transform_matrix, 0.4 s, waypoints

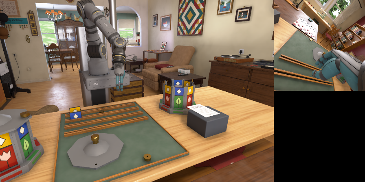R 497 24 160, 3 -1 -100, 90 -43 3, 18, tips 13 24 104, 18 55 106, 4 55 105. Base. Camera 1183 -181 381, -88 36 -32, 39 92 -2
matrix: 0.429 0.903 0.025 0.497 0.903 -0.429 -0.014 0.024 -0.002 0.029 -1.000 0.160; gripper: 0.018; thumb: 0.013 0.024 0.104; index: 0.018 0.055 0.106; middle: 0.004 0.055 0.105
base: 0.000 0.000 0.000

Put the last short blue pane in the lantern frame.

matrix: 0.084 0.996 0.005 0.455 0.996 -0.084 -0.001 -0.151 -0.001 0.005 -1.000 0.105; gripper: 0.019; thumb: 0.013 0.023 0.104; index: 0.017 0.055 0.106
